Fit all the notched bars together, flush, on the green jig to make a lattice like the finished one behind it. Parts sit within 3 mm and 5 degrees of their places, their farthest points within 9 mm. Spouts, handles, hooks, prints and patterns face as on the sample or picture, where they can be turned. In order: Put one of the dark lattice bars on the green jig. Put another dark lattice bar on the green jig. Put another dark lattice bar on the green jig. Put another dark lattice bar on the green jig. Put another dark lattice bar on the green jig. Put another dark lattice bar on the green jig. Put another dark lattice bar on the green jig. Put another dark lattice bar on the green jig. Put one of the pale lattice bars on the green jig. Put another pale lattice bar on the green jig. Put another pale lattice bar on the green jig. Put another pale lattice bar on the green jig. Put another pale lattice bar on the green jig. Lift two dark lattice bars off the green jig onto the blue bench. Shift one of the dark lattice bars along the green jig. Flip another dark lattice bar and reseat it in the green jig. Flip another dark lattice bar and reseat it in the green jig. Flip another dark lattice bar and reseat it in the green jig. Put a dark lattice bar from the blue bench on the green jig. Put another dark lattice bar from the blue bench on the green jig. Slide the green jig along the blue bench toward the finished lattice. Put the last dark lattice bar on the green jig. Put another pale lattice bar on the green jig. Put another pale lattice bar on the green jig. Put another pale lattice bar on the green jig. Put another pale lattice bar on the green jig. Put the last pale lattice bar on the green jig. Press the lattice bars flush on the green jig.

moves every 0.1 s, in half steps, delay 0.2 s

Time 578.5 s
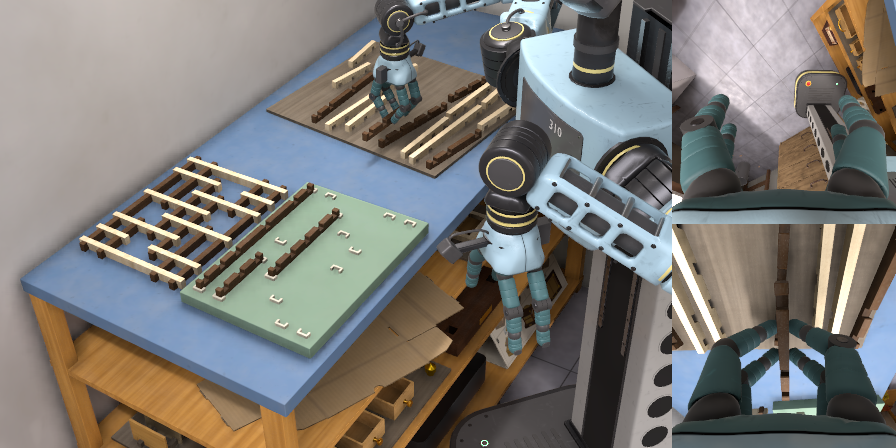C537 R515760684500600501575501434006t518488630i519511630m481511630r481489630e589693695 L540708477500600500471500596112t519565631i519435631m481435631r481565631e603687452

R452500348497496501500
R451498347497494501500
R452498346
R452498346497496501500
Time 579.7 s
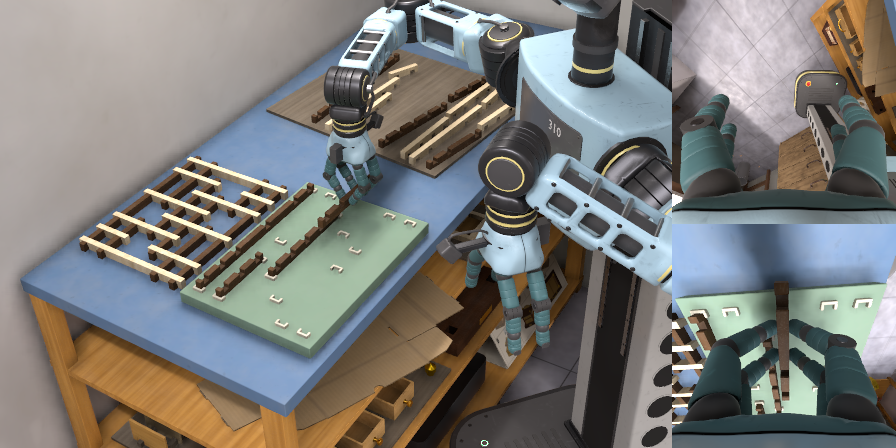C537 R491760615501600501580500439006t518488630i519511630m481511630r481489630e520706685 L540708476500600500471500596112t519565631i519435631m481435631r481565631e604687452

R452498348499496502500
R454498357499496502500
R458498366498496503500
R465500385498496503500
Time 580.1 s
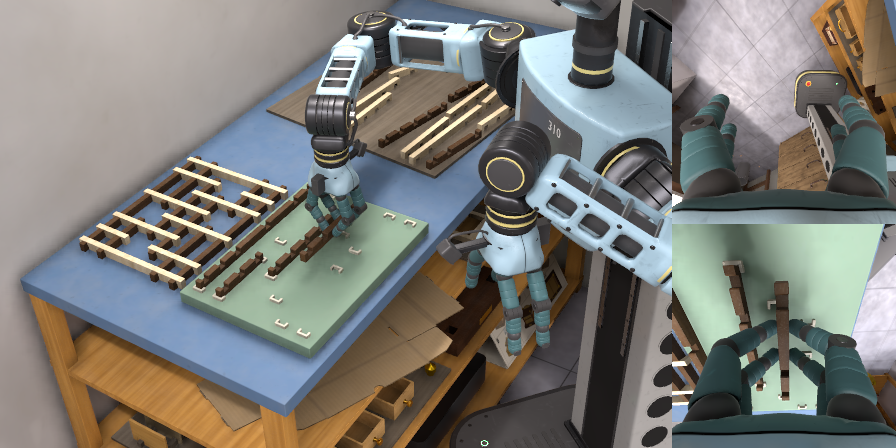C537 R484760591501600501581500441006t518488630i519511630m481511630r481489630e504709664 L540708476500600500471500596112t519565631i519435631m481435631r481565631e603688452

R472504403
R478514427
R485522450
R491524470
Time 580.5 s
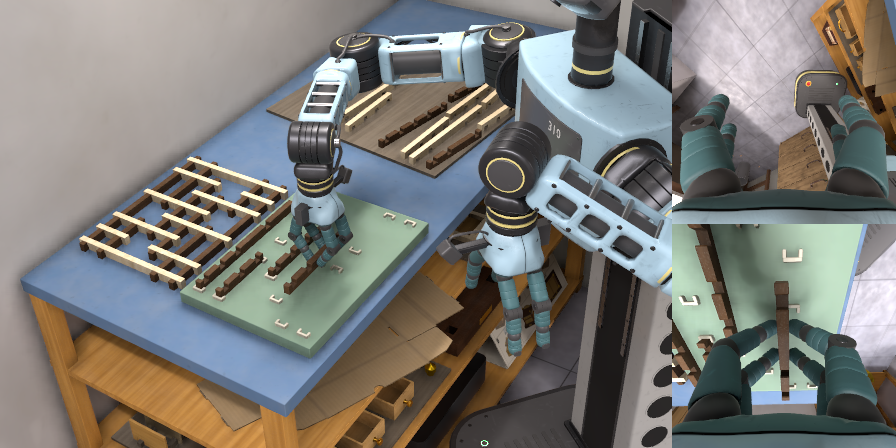C537 R477760572501600501582500443006t518488630i519511630m481511630r481489630e497710646 L540708476500600500471500596112t519565631i519435631m481435631r481565631e604688452

R495522485
R499516494
hold
R500504500
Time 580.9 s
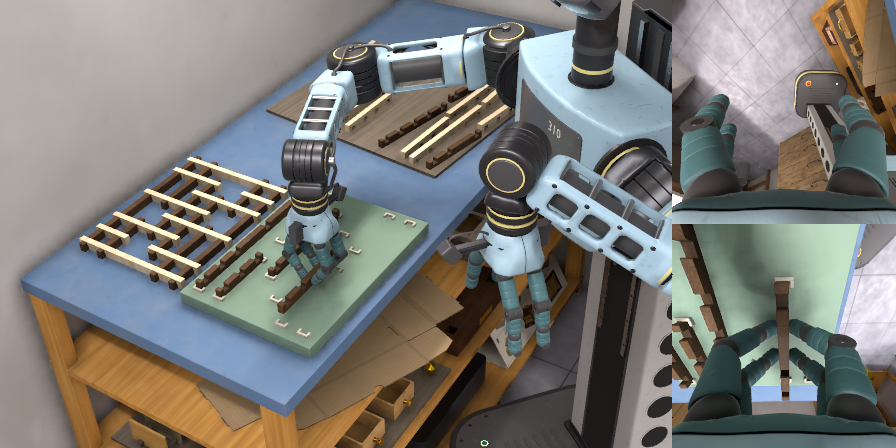C537 R475764566500600500582500443006t518488630i519511630m481511630r481489630e496711639 L540708476500600500471500596112t519565631i519435631m481435631r481565631e604688452

hold
hold
hold
hold
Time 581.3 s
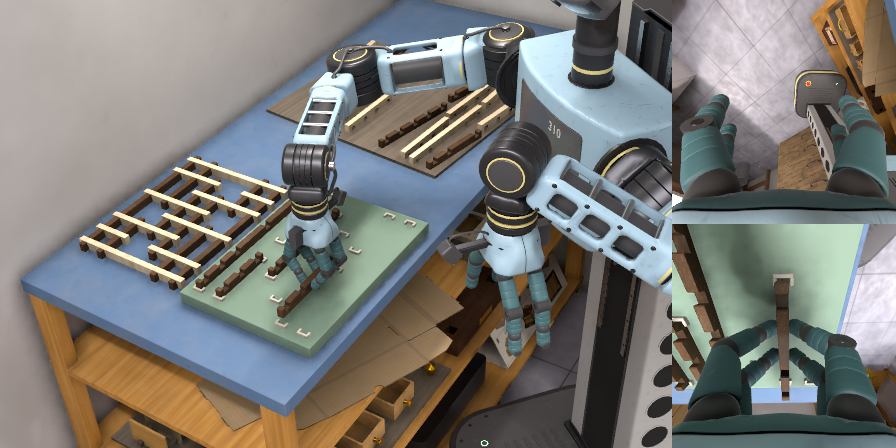C537 R475765565500600500582500443006t518488630i519511630m481511630r481489630e496711639 L540708476500600500471500596112t519565631i519435631m481435631r481565631e604688452

hold
R502500504
R501500506
hold
hold
Ri500484493r500518491
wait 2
R503504502
R504510500
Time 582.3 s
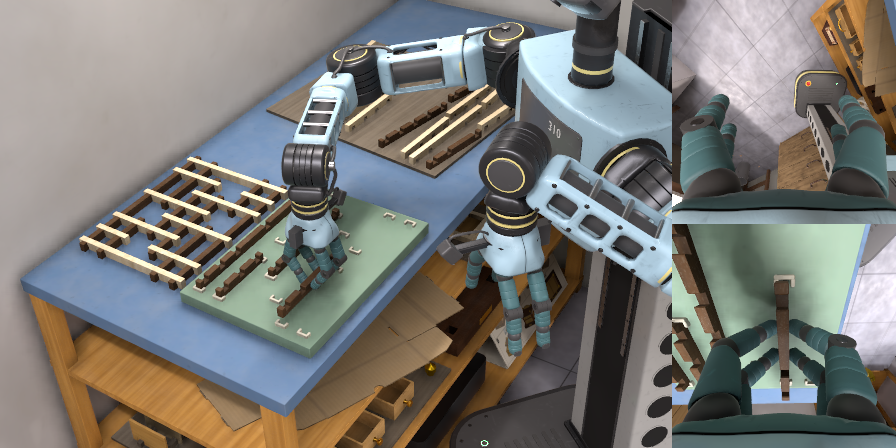C537 R475765565500600500582500443006t518488630i519511630m481511630r481489630e496711639 L540708476500600500471500596112t519565631i519435631m481435631r481565631e604688452

R504514500
R502516501
R502514501
R502514501
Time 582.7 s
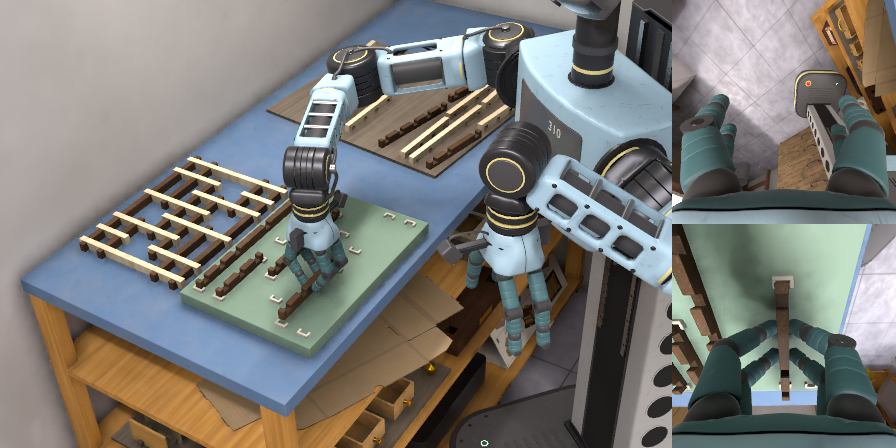C537 R475767565500600500582500443006t518488630i519511630m481511630r481489630e496712639 L540708476500600500471500596112t519565631i519435631m481435631r481565631e604688452

R502510501
R501508503t500507497i500488495m500487494r500514494
Rt500502499i500496498m500495498r500505498
Rt500499500i500501500m500501500r500499500
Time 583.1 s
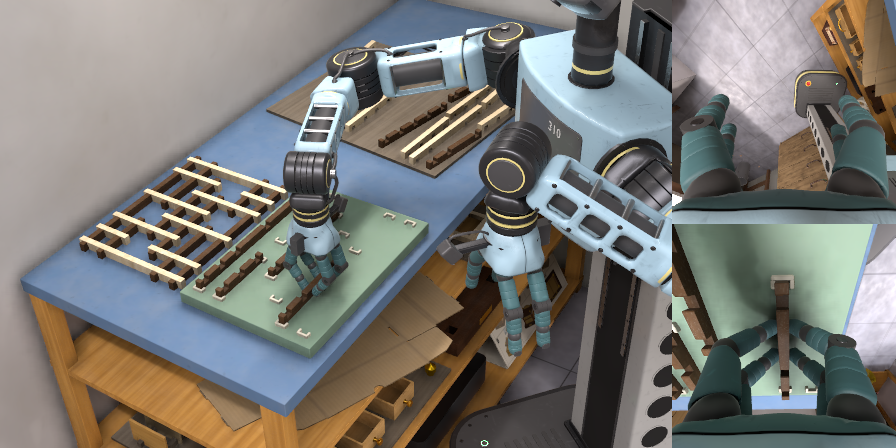C537 R475769565500600500582500443006t518488630i519511630m481511630r481489630e496713639 L540708476500600500471500596112t519565631i519435631m481435631r481565631e604688452

Rt500497500i500503500m500503500r500497500
Rt500497500i500503500m500503500r500497500
hold
Rt500499500
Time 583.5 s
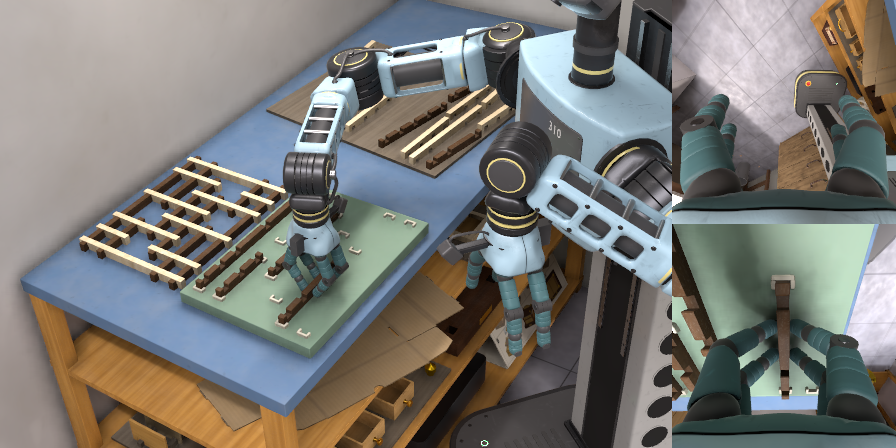C537 R475769565500600500582500443011t518486630i519513630m481514631r481487631e496713639 L540708476500600500471500596112t519565631i519435631m481435631r481565631e604688452

Ri500502500m500502500r500498500
Rt500499501i500503500m500502500r500498500
Rt500498501m500502500r500498500
Rr500498500
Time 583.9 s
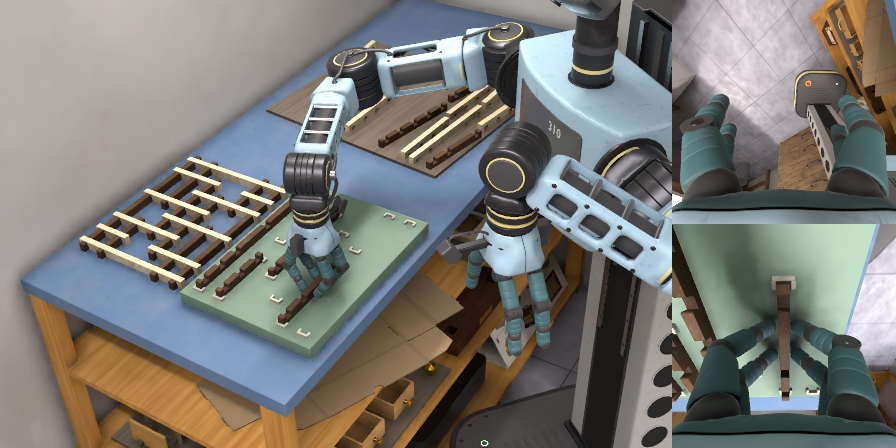C537 R475769565500600500582500443014t518484630i519515630m481516631r481485631e496713639 L540708476500600500471500596112t519565631i519435631m481435631r481565631e604688452

Ri500501501
Rm500501500
R503498502
R503490502
R503482502
R501470503
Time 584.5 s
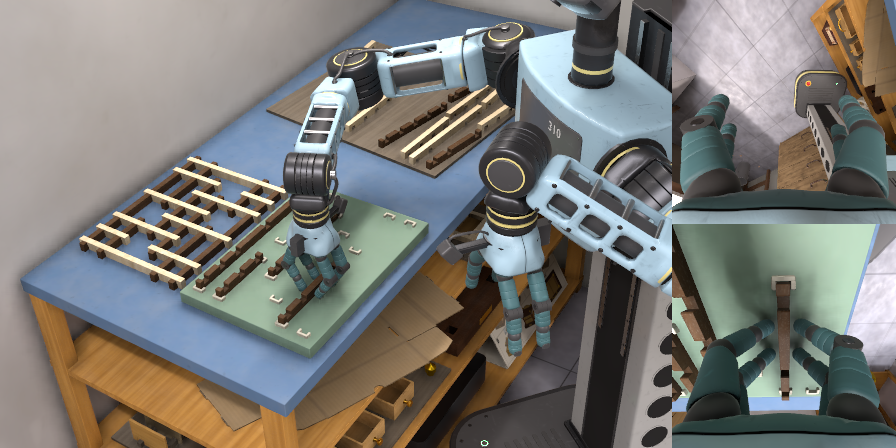C537 R475769565500600500582500443019t518483631i519518631m481518631r481482631e496713639 L540708476500600500471500596112t519565631i519435631m481435631r481565631e604688452

R501464506
R503466518
R505472537
R509484568
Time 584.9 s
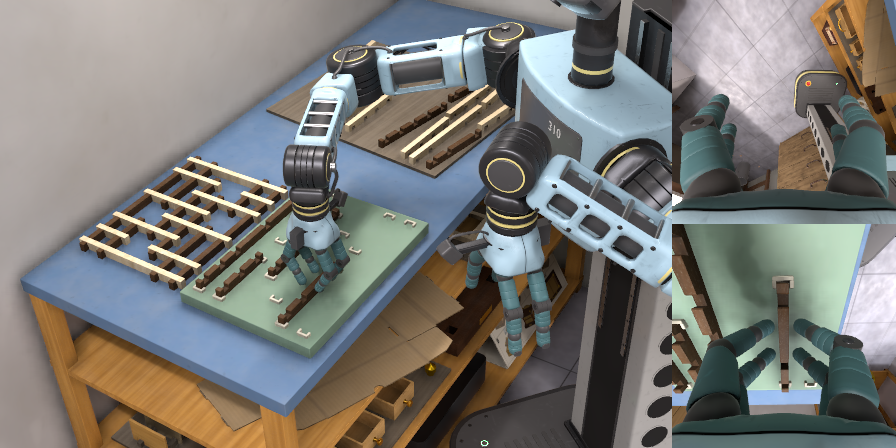C537 R475765566500600500582500443019t518483631i519518631m481518631r481482631e496712639 L540708476500600500471500596112t519565631i519435631m481435631r481565631e604688452

R512490593
R517496618
R519498633
R520500643
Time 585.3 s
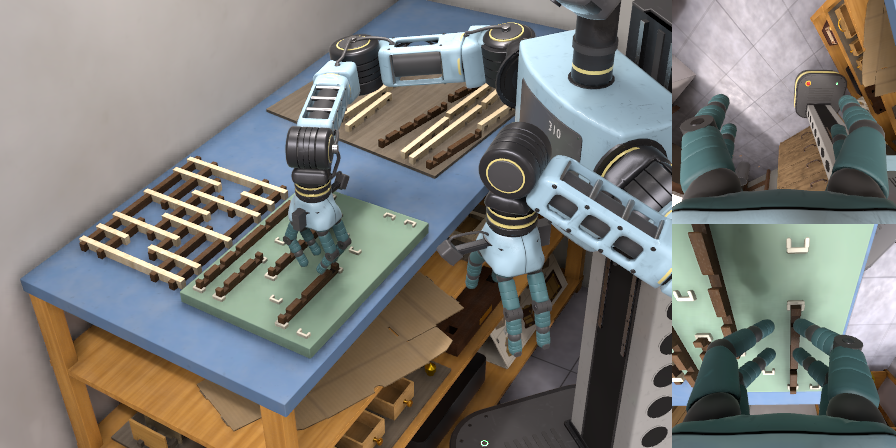C537 R476762575499600500582500443019t518483631i519518631m481518631r481482631e497711647 L540708476500600500471500596112t519565631i519435631m481435631r481565631e604688452

R521500649501502498500
R522500652
R521500653t500499500
R521500653
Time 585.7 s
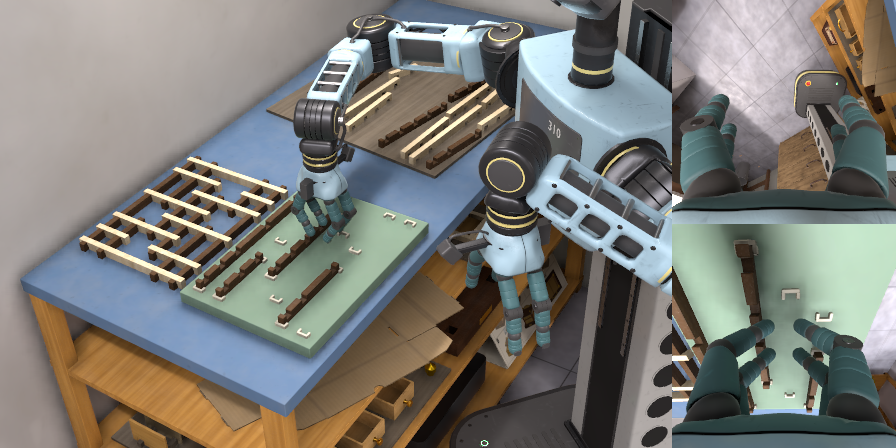C537 R479762597499600499582500443019t518483631i519518631m481518631r481482631e505710667 L540708476500600500471500596112t519565631i519435631m481435631r481565631e604688452

R521500653
R522500652
R522500652
R522500652
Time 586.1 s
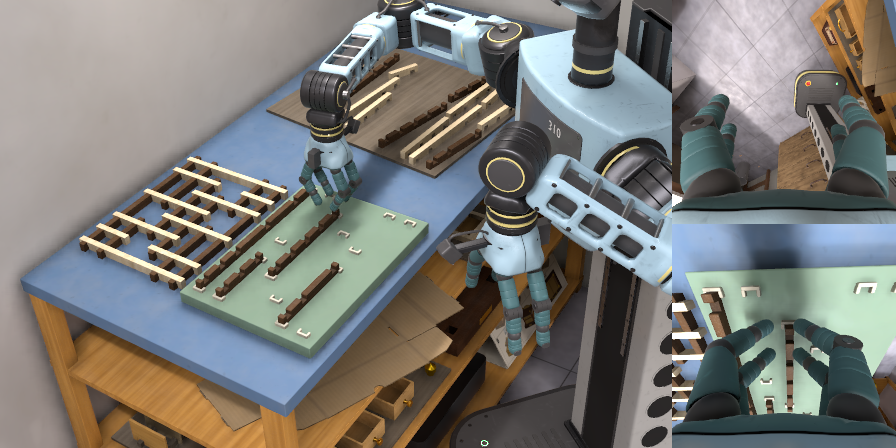C537 R482762621500600499582500442020t518482631i519518631m481518631r481482631e520707684 L540708476500600500471500596112t519565631i519435631m481435631r481565631e604688452

R522498652
R520498651
R520498651e608478531
R520500651
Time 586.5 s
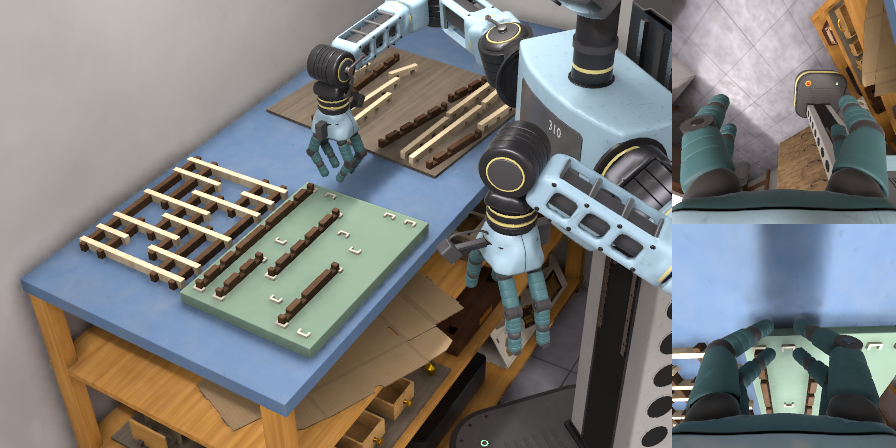C537 R486763644500600499582499442020t518482631i519518631m481518631r481482631e539702696 L540708476500600500471500596112t519565631i519435631m481435631r481565631e603688452

R520500651
R523500650
R523500650
R523498650
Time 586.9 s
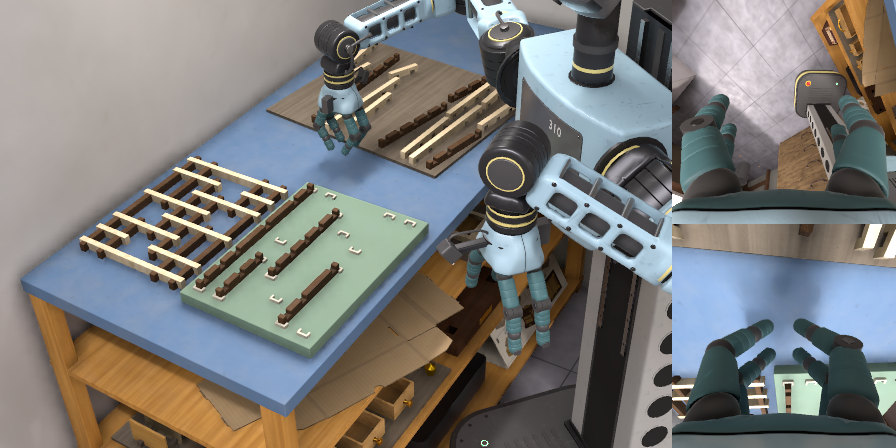C537 R488763667500600499582499442020t518482631i519518631m481518631r481482631e555698700 L540708477500600500471500596112t519565631i519435631m481435631r481565631e603687452

R520498651e550492499
R520498651503502502500e534498498
R520500651e527500498
R523500650e514504500
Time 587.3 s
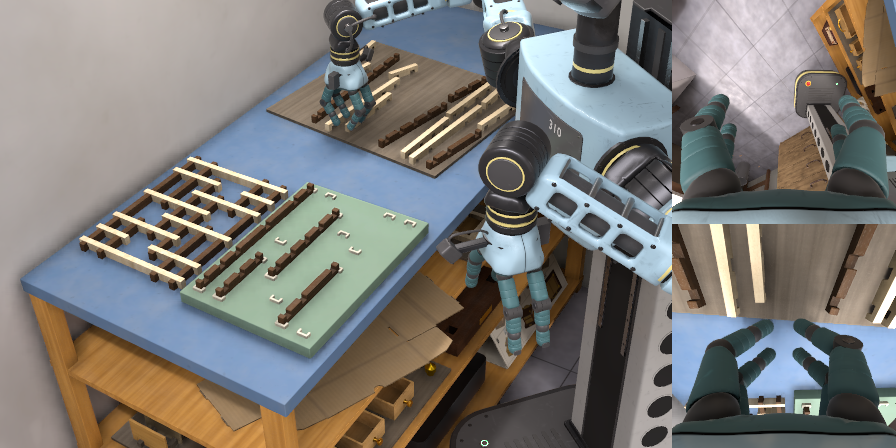C537 R492762691501600499582499442020t518482631i519518631m481518631r481482631e565696700 L540708476500600500471500596112t519565631i519435631m481435631r481565631e603687452

R523498650
R523498650
R521500649
R519500641503500499500
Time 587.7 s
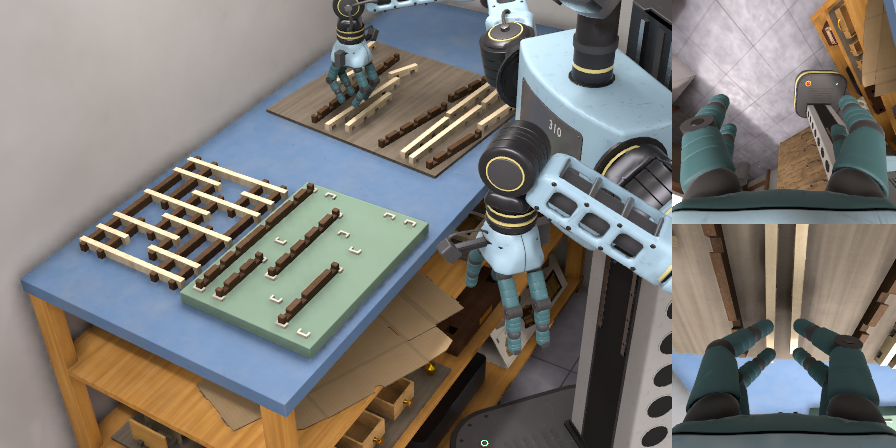C537 R495763714500600499581499442020t518482631i519518631m481518631r481482631e569696700 L540708477500600500471500596112t519565631i519435631m481435631r481565631e603687452

R518504631
R515510614
R512516596
R509518572
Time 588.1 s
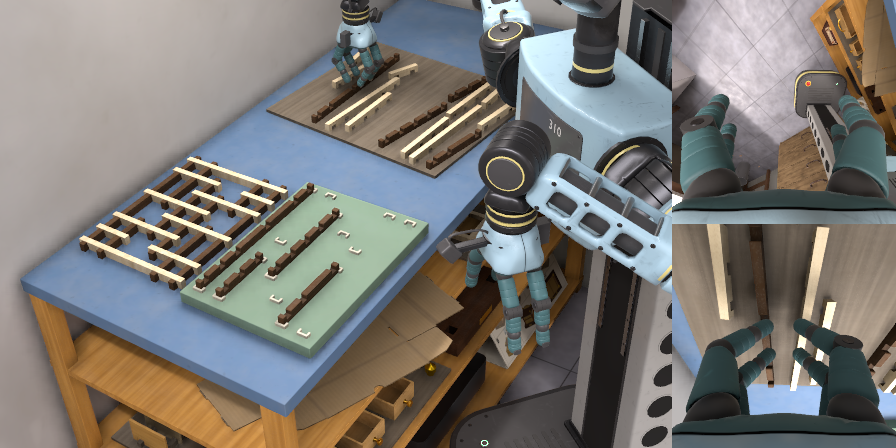C537 R498763736500600499581499442020t518482631i519518631m481518631r481482631e565697700 L540708477500600500471500596112t519565631i519435631m481435631r481565631e603687452

R505518551
R504514531
R502508515
hold
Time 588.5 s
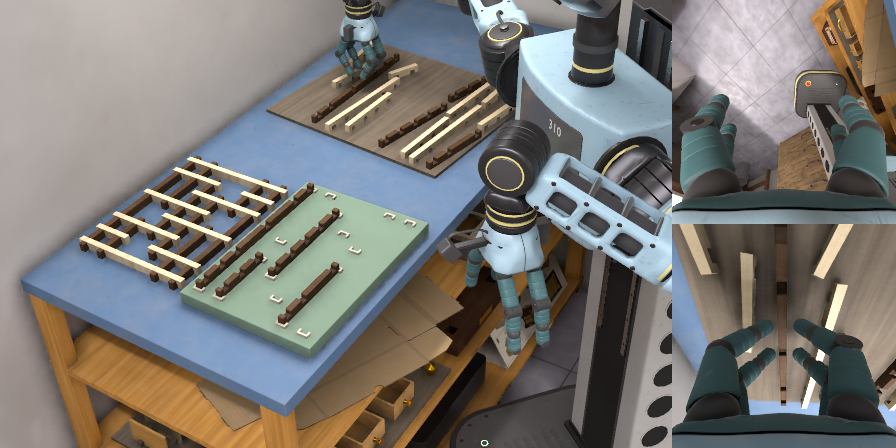C537 R499766748500600499581499442020t518482631i519518631m481518631r481482631e558699700 L540708477500600500471500596112t519565631i519435631m481435631r481565631e603687452

hold
hold
hold
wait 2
R502498497
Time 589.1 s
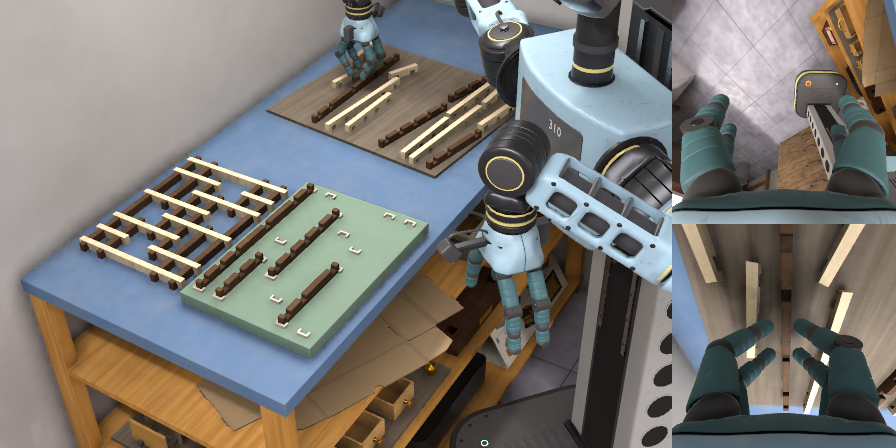C537 R499767749500600500581500442020t518482631i519518631m481518631r481482631e556699700 L540708477500600500471500596112t519565631i519435631m481435631r481565631e603687452

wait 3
R507508497
R509520496500502500500e506508502
R508530498
R504532498
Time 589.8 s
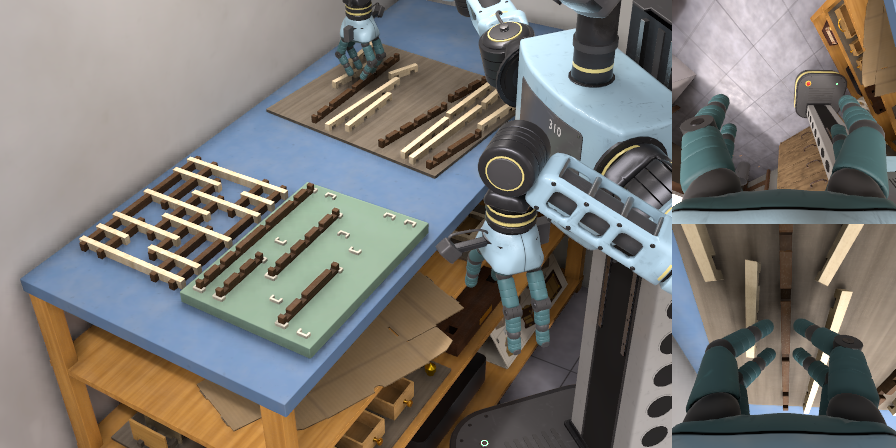C537 R499767749500600500581500442020t518482631i519518631m481518631r481482631e556699700 L540708477500600500471500596112t519565631i519435631m481435631r481565631e603687452

R501528498
R501522498
R503512499502500501500
hold
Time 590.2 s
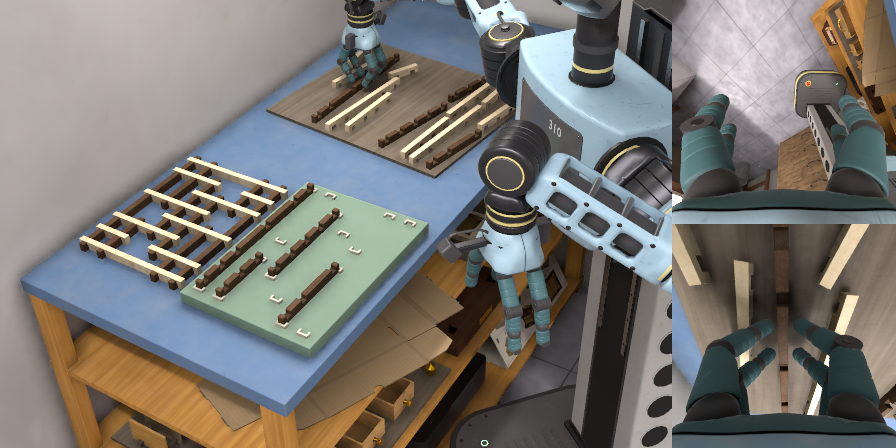C537 R500772748500600500581500441020t518482631i519518631m481518631r481482631e556700700 L540708477500600500471500596112t519565631i519435631m481435631r481565631e603688452

hold
R503500499t500504500i500494499m500496500r500504500
Ri500494499
Ri500495500
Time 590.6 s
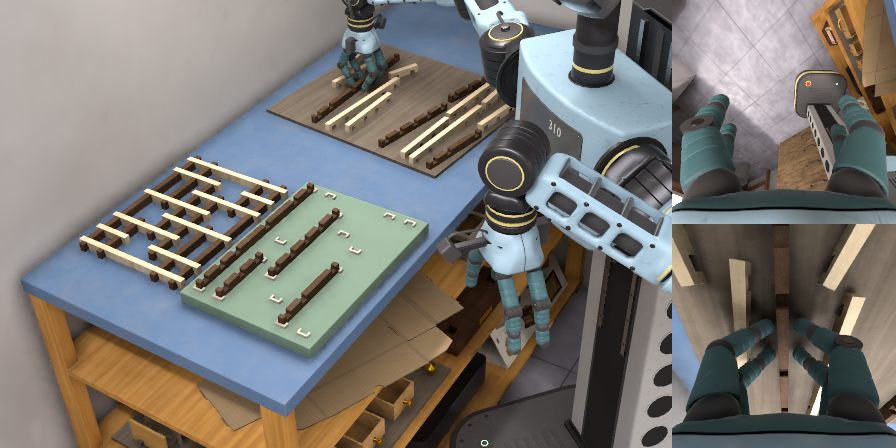C537 R500774748500600500581500441020t518482631i519518631m481518631r481482631e556701700 L540708477500600500471500596112t519565631i519435631m481435631r481565631e603687452

Rt500504500i500496500m500496500r500504500
Rt500504500i500496500m500496500r500504500
Rt500504500i500501500r500504500
Rt500501500i500498499m500499500r500501500
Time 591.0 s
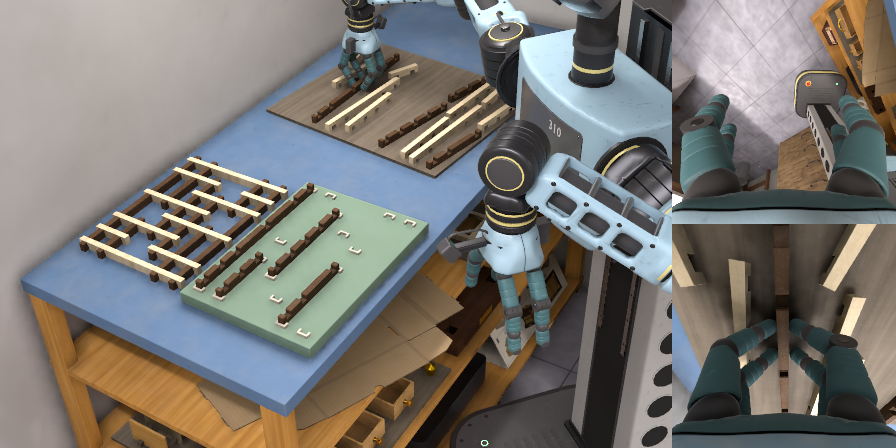C537 R500774748500600500581500441011t518486631i519513631m481514631r481486631e556701700 L540708477500600500471500596112t519565631i519435631m481435631r481565631e603687452

Rt500505498i500490496m500492497r500508497
Rt500509496i500482492m500485493r500514493
Rt500512494i500479490m500481491r500518491
R503496499
R503488499i500481491
R501476498
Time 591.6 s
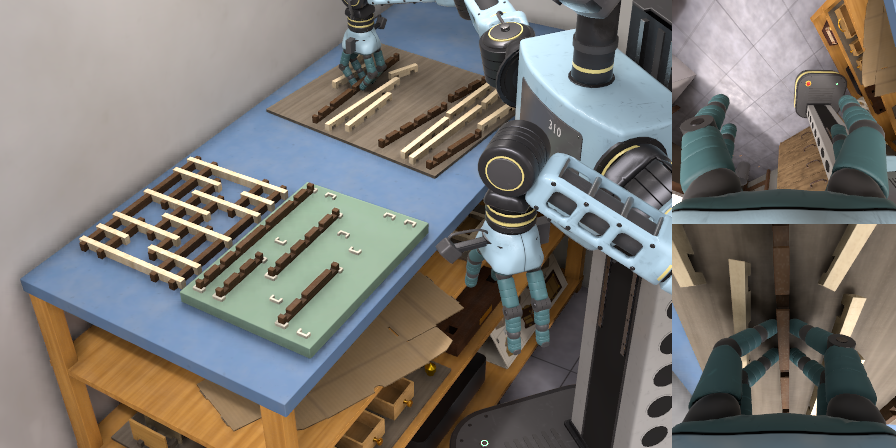C537 R500774748500600500581500441006t518488630i519511631m481511630r481489630e556701700 L540708477500600500471500596112t519565631i519435631m481435631r481565631e603688452

R502458494
R501442487
R501436469
R503440447
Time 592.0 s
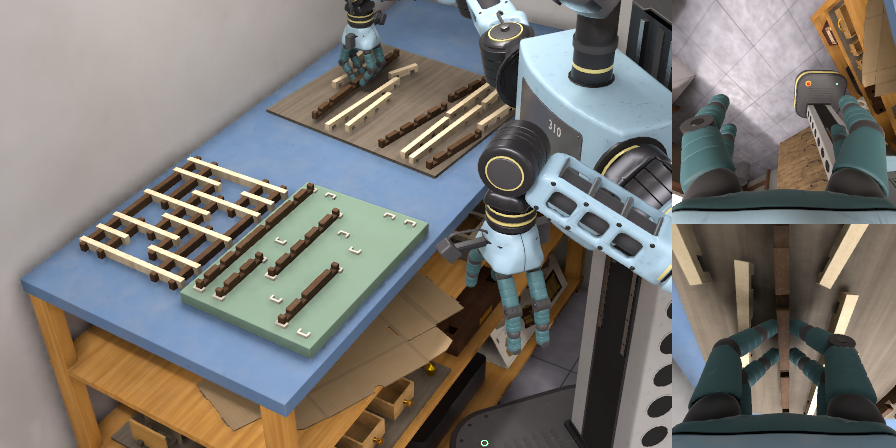C537 R500770748500600500581500441006t518488630i519511631m481511630r481489630e557700700 L540708477500600500471500596112t519565631i519435631m481435631r481565631e603687452

R502454416e554486501
R502470390e560488498
R500484367e560488496
R499492352497498501500e554488494
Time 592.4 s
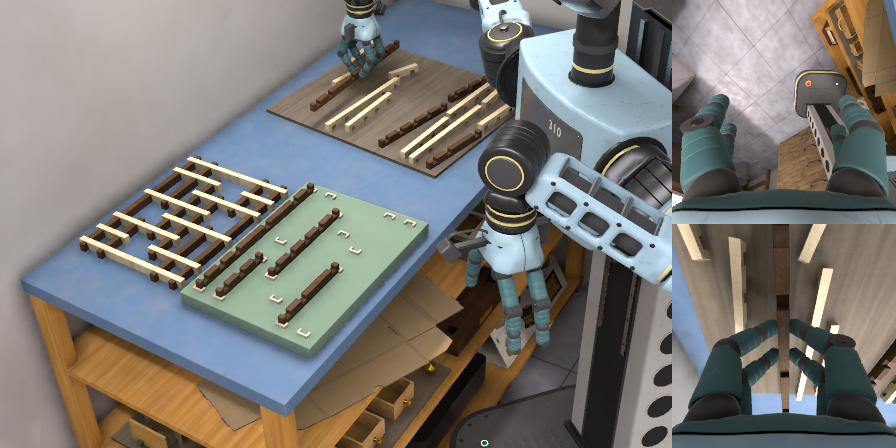C537 R500762740500600501581501441006t518488630i519511631m481511630r481489630e563697700 L540708477500600500471500596112t519565631i519435631m481435631r481565631e603687452

R500496344e544492495
R501498339
R499500338
R501500339
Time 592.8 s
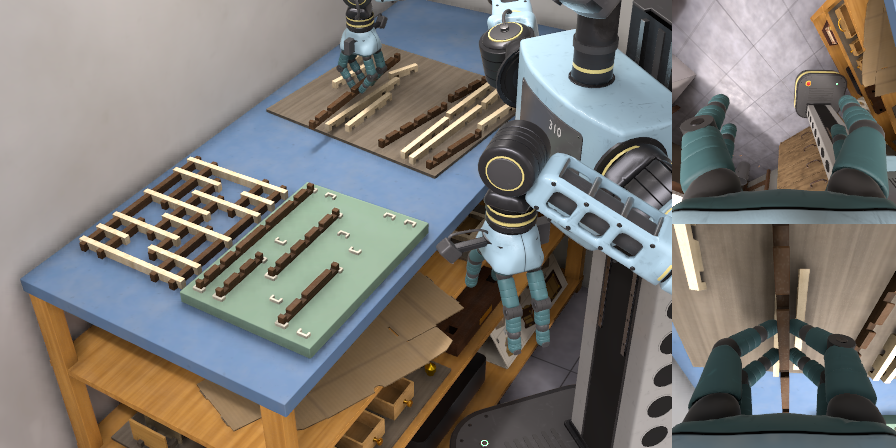C537 R499760718500600501581501442006t518488630i519511631m481511630r481489630e572695699 L540708477500600500471500596112t519565631i519435631m481435631r481565631e603687452

R501500339e493498500
R501500339e482504503
R501500339e471510505
R501500339
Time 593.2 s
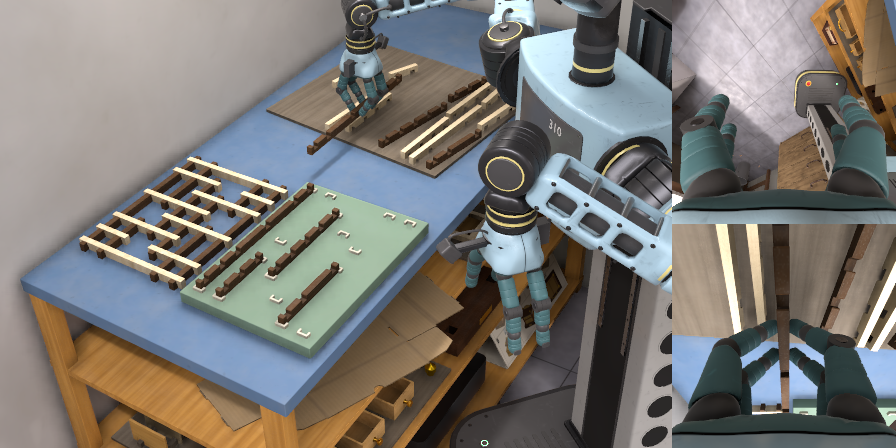C537 R499760693500600502581501442006t518488630i519511631m481511630r481489630e574694699 L540708477500600500471500596112t519565631i519435631m481435631r481565631e603687452

R501500339496498500500
R501500339
R501500339
R501500339
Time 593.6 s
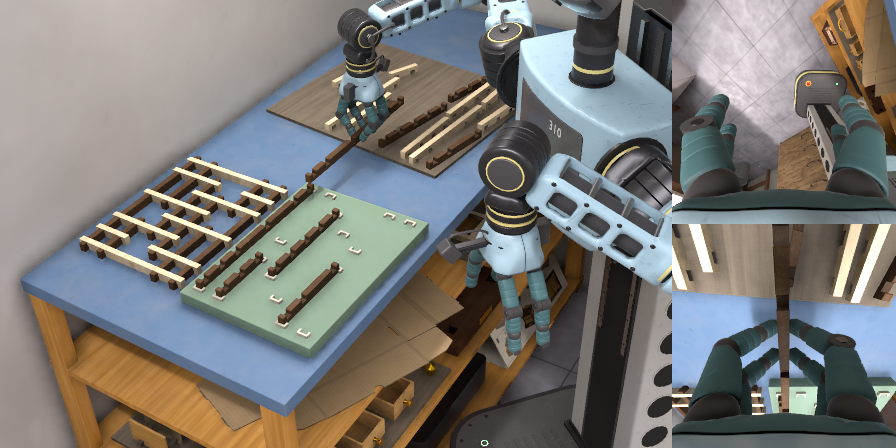C537 R498760669500600501581501442006t518488630i519511631m481511630r481489630e569695700 L540708477500600500471500596112t519565631i519435631m481435631r481565631e603688452

R501500339
R501500339
R501500339
R501500339
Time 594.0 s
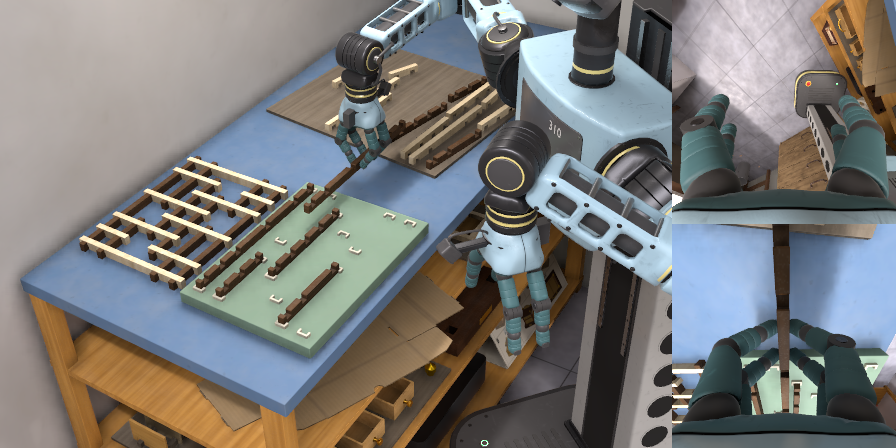C537 R498760644500600501582501442006t518488630i519511631m481511630r481489630e553698699 L540708476500600500471500596112t519565631i519435631m481435631r481565631e603688452

R501500339498498499500e347540421
R500500341e353536403
R502498342e363530388
R500500344e376524375
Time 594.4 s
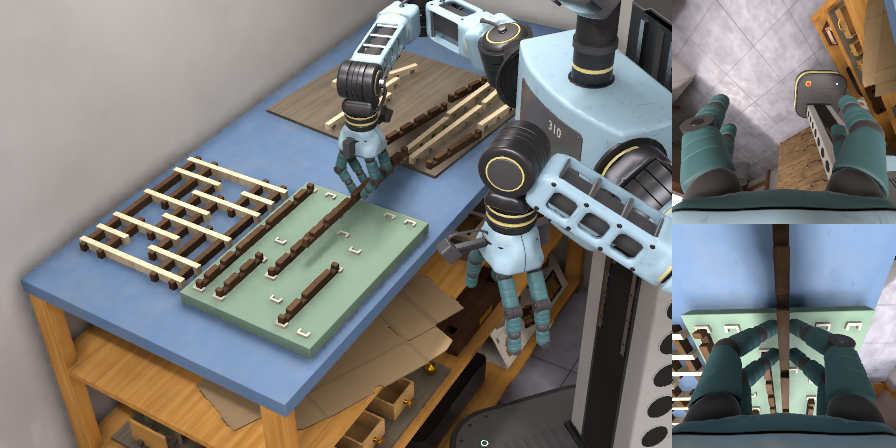C537 R497760620500600501582501443006t518488630i519511631m481511630r481489630e530705691 L540708476500600500471500596112t519565631i519435631m481435631r481565631e603688452

R502500349e394522373
R501500361
R502500378497498501500
R503504400
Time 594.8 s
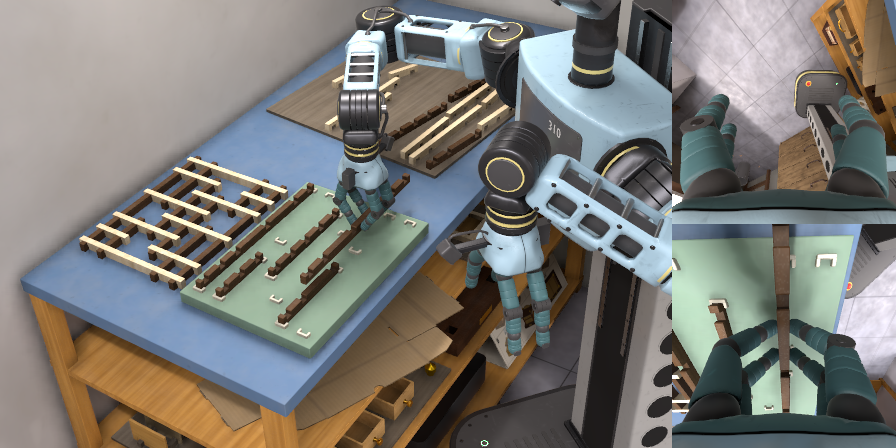C537 R497761596500600501582501443006t518488630i519511631m481511630r481489630e509709673 L540708476500600500471500596112t519565631i519435631m481435631r481565631e603688452

R503514426
R502522449
R501526469
R501524484
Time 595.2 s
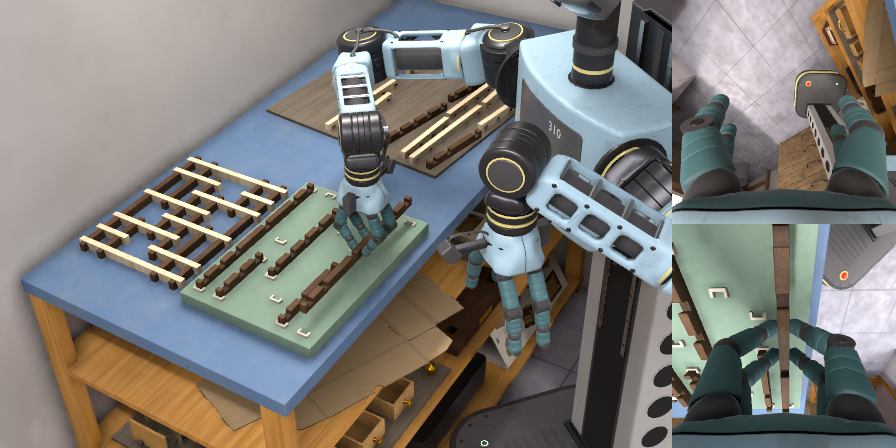C537 R497762580500600501583500444006t518488630i519511631m481511630r481489630e500711657 L540708476500600500471500596112t519565631i519435631m481435631r481565631e603688452

R502516494
R501510498
hold
hold
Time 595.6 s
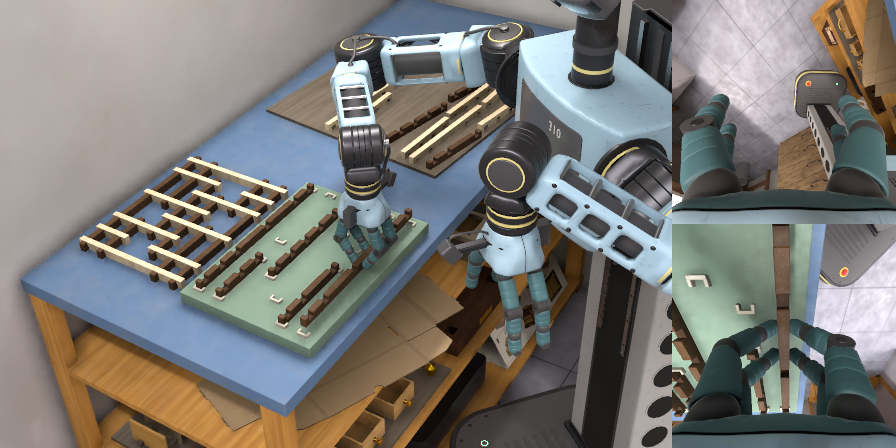C537 R497765577500600500583500444006t518488630i519511631m481511630r481489630e499713653 L540708476500600500471500596112t519565631i519435631m481435631r481565631e604688452

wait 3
Rt500510496m500482491
R502500504
R501500506
hold
hold
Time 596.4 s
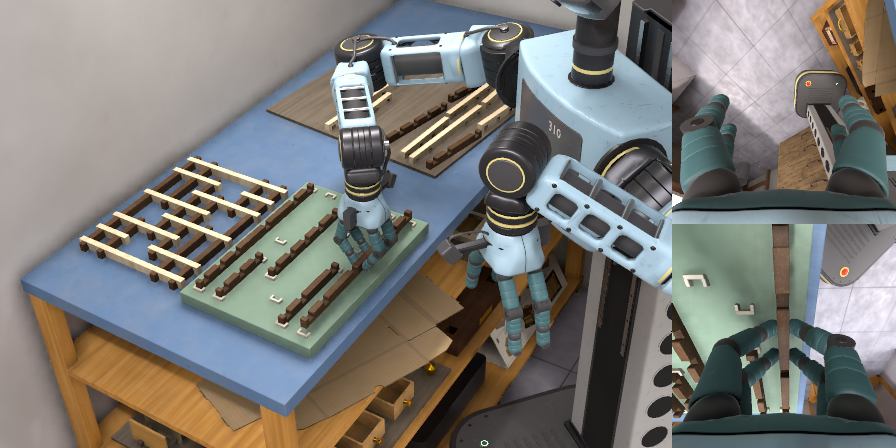C537 R497766577500600500583500444006t518488630i519511631m481511630r481489630e499713653 L540708476500600500471500596112t519565631i519435631m481435631r481565631e604688452

hold
R502504501500502500500
R502508501
R502512501
R502514501499502502500
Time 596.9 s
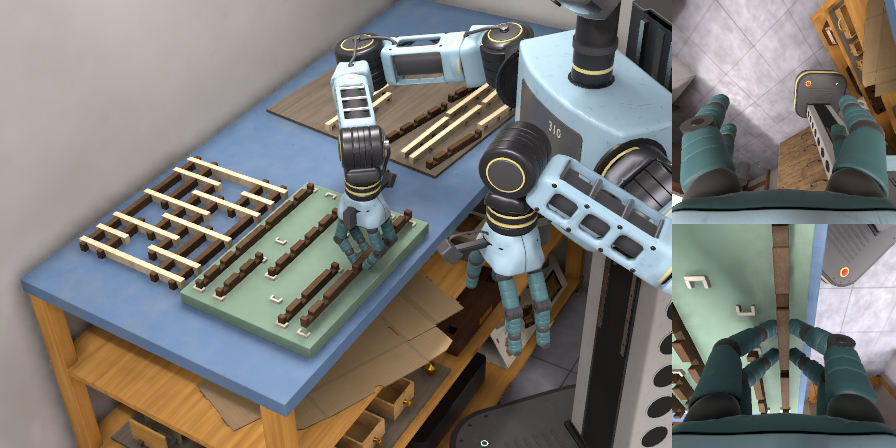C537 R497766577500600500583500444006t518488630i519511631m481511630r481489630e499713653 L540708476500600500471500596112t519565631i519435631m481435631r481565631e604688452

R502514501
R502512501
R502510501
R502508501t500508497i500486494m500486494r500513495
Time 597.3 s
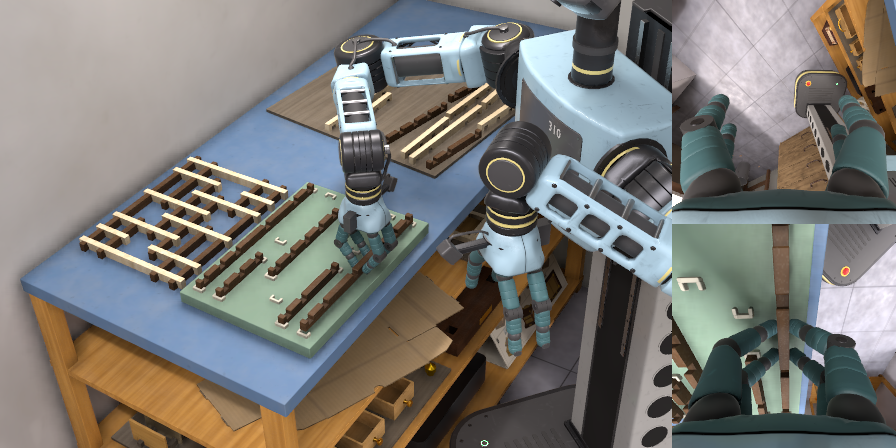C537 R497768577500600500582500443006t518488630i519511631m481511630r481489630e499714653 L540708476500600500471500596112t519565631i519435631m481435631r481565631e604688452

Rt500503499i500495498m500495498r500504498
Rt500499500i500501500m500501500r500499500
Rt500497500i500503500m500503500r500497500
Rt500496500i500504500m500504500r500496500
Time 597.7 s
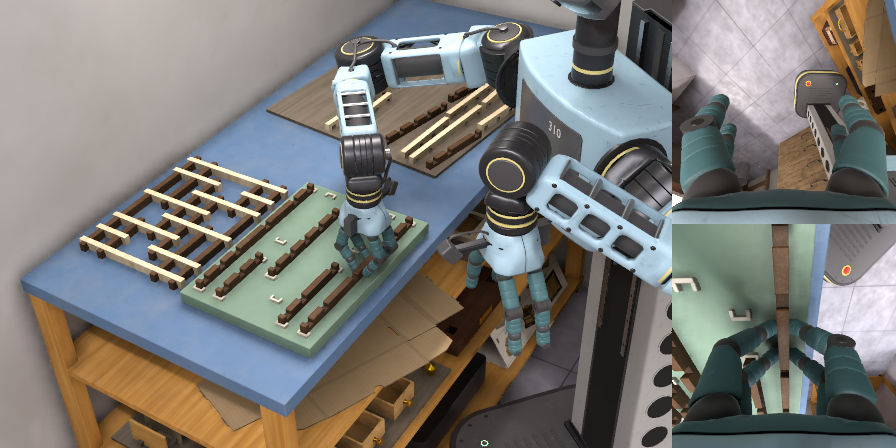C537 R497770577499600500582500442007t518488631i519511631m481512630r481488631e500715653 L540708476500600500471500596112t519565631i519435631m481435631r481565631e604688452

hold
Ri500504500
hold
Rm500501500
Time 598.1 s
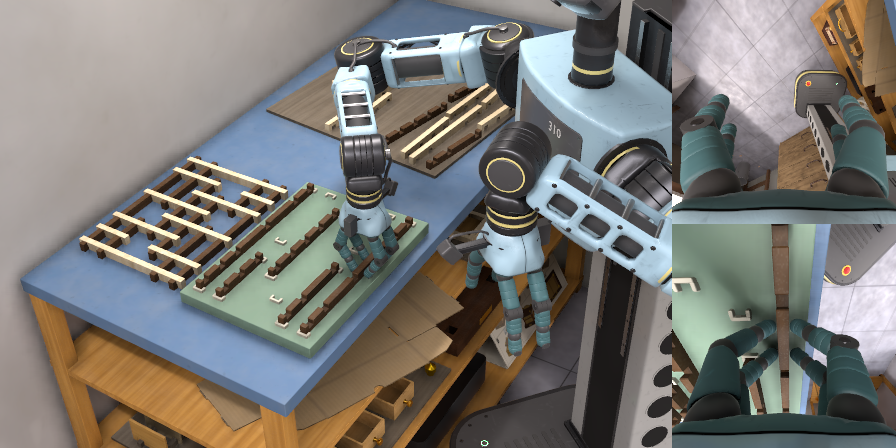C537 R497770577499600500582500442015t518484631i519515631m481516631r481484631e500715653 L540708476500600500471500596112t519565631i519435631m481435631r481565631e604688452

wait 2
R501488503
R501476503
R502464504r500499500
R502458508t500499500m500501500
R501466524500496500500i500501500
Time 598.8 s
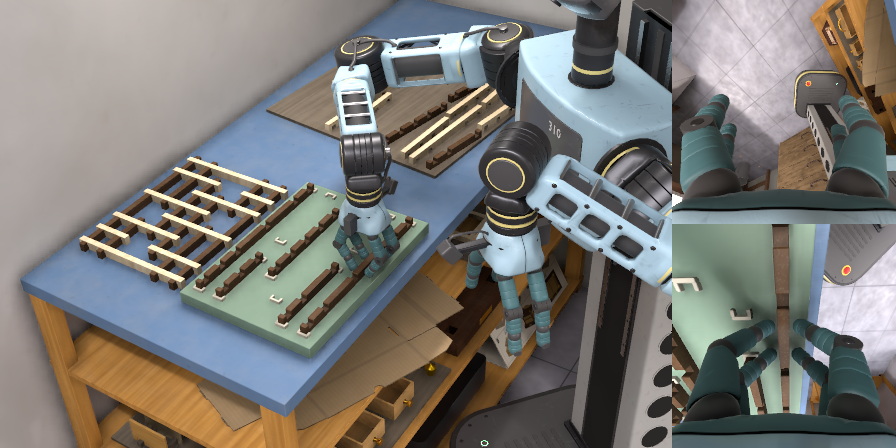C537 R497769577499600500582501442018t518483631i519517631m481517631r481484631e500715654 L540708476500600500471500596112t519565631i519435631m481435631r481565631e604688452

R499478547500494500500r500499500
R496488581500492500500
R496494609500488500500
R499498632500486500500
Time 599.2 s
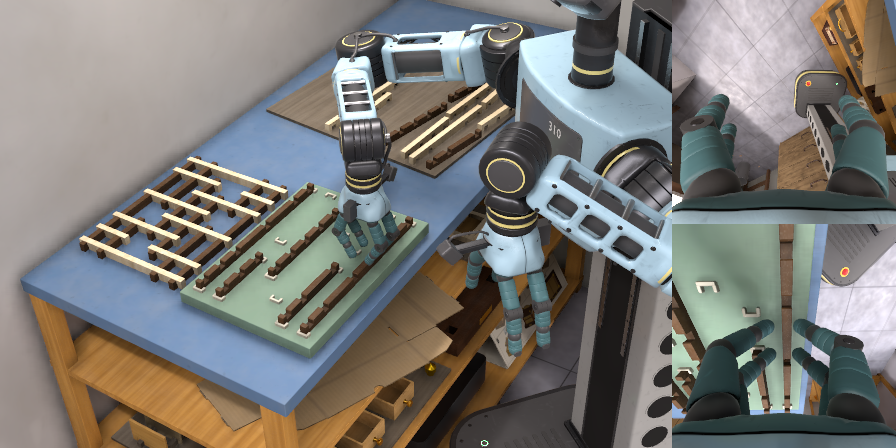C537 R497763580499600500583501443019t518482631i519518631m481517631r481483631e500712656 L540708476500600500471500596112t519565631i519435631m481435631r481565631e604688452

R504500645501484498500
R507500652501484498500
R511500654503484499500
R515500655503484499500
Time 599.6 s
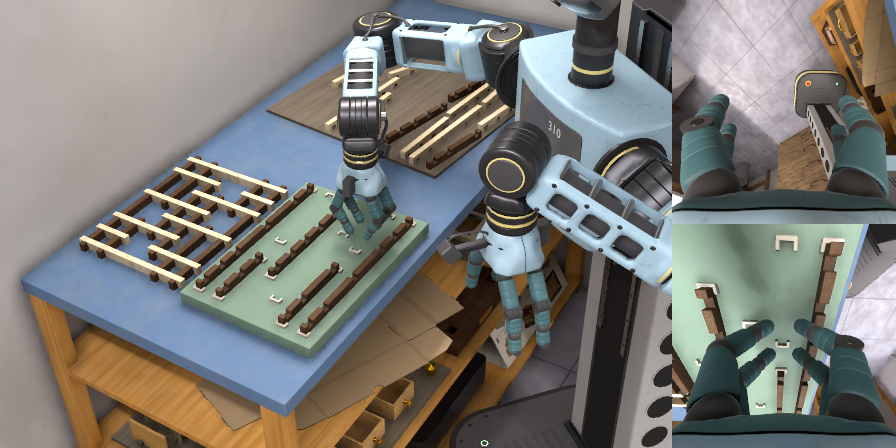C537 R496763598499600499586500449020t518482631i519518631m481517631r481482631e510710674 L540708476500600500471500596112t519565631i519435631m481435631r481565631e604688452

R519500652502484501500
R523500653502484501500
R528500653502482501500
R532498651503482499500e662456544
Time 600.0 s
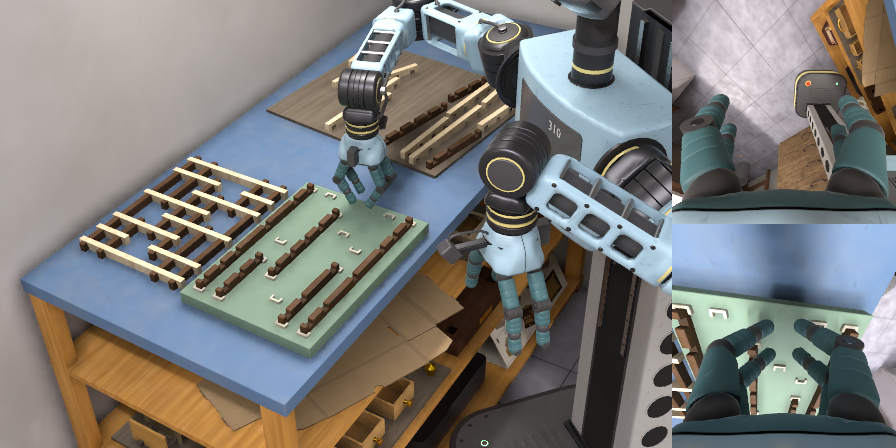C537 R498763622500600499590500457020t518482631i519518631m481518631r481482631e530705691 L540708476500600500471500596112t519565631i519435631m481435631r481565631e603688452

R535498649503484499500
R537498638503486499500
R538500626503486499500
R534500607502488501500
